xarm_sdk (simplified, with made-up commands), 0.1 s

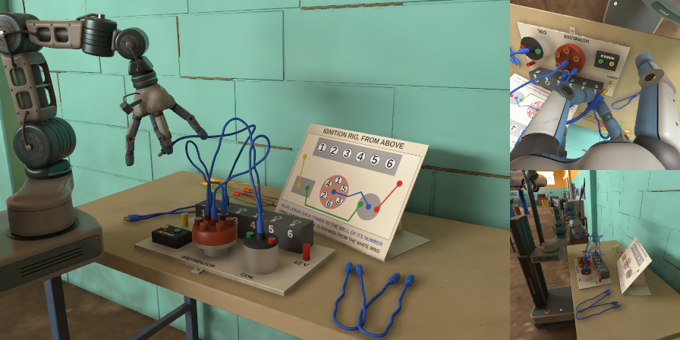R 349 -101 256, 21 -11 -97, 45 89 -1, 9, tips 0 -14 156, 97 0 156, 0 14 156, -97 0 156. Base. Camera -398 -1075 529, 71 65 -27, 67 -74 -2
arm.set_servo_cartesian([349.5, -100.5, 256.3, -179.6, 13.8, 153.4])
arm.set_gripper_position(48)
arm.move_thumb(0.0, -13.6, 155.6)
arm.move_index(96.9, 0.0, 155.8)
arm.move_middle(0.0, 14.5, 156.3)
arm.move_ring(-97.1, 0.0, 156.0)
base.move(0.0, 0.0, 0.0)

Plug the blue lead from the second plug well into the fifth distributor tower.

arm.set_servo_cartesian([353.0, -100.9, 256.3, -179.6, 13.8, 153.4])
arm.set_gripper_position(0)
arm.move_thumb(0.0, 2.6, 146.2)
arm.move_middle(0.0, -11.4, 139.4)
arm.move_ring(-97.7, 0.0, 155.7)
base.move(-2.7, 0.0, 0.0)
